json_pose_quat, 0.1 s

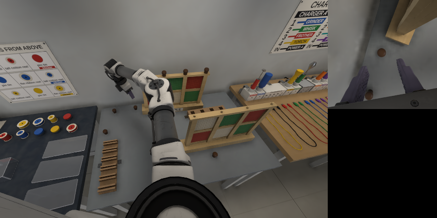R 821 386 878, 20 -15 -97, -57 -82 1, 50. Base. Head 14 48. Camera 247 19 1454, 65 16 -74, 24 -97 0
{"arm": {"position": [0.821, 0.386, 0.878], "rotation": [0.040, 0.947, -0.297, 0.119], "gripper": 0.050}, "base": [0.000, 0.000, 0.000], "head": [0.243, 0.837]}

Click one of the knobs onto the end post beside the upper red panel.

{"arm": {"position": [0.821, 0.385, 0.829], "rotation": [0.039, 0.946, -0.298, 0.122]}}
